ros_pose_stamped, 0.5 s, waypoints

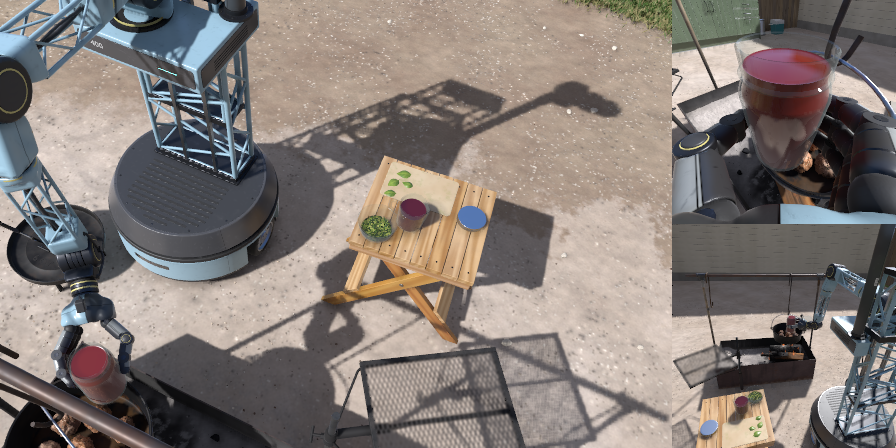R 795 309 648, 71 63 -31, 66 -75 0, 85, tips 0 -56 176, 30 51 178, 0 53 178, -30 51 178. Camera 1015 889 1937, -53 -17 -83, -41 91 7
pose: {position: {x: 0.7947, y: 0.3087, z: 0.6484}, orientation: {x: -0.756, y: -0.287, z: -0.550, w: 0.208}}
gripper: {position: 0.0851}
thumb: {thumb_x: 0.0000, thumb_y: -0.0556, thumb_z: 0.1758}
index: {index_x: 0.0303, index_y: 0.0514, index_z: 0.1779}
middle: {middle_x: 0.0000, middle_y: 0.0528, middle_z: 0.1780}
ring: {ring_x: -0.0303, ring_y: 0.0512, ring_z: 0.1779}

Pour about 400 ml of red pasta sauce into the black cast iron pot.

pose: {position: {x: 0.8077, y: 0.2942, z: 0.6460}, orientation: {x: -0.762, y: -0.271, z: -0.555, w: 0.196}}
gripper: {position: 0.0704}
thumb: {thumb_x: 0.0000, thumb_y: -0.0253, thumb_z: 0.1710}
index: {index_x: 0.0303, index_y: 0.0339, index_z: 0.1761}
middle: {middle_x: 0.0000, middle_y: 0.0341, middle_z: 0.1762}
ring: {ring_x: -0.0303, ring_y: 0.0336, ring_z: 0.1761}
